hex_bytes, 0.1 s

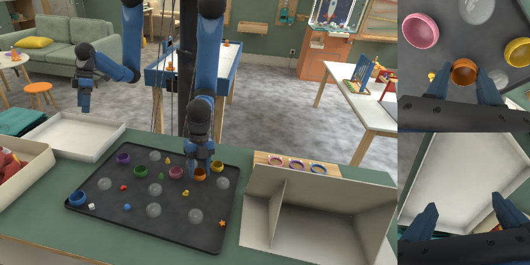R -465 491 918, -12 95 -29, 54 -18 -82, 94. L 27 575 631, 5 98 -17, 96 0 29, 45. Base. Camera 625, 2 55 84, 100 -4 0

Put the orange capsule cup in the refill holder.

8008008008008008000007AA8A3765800800800A0F800800800
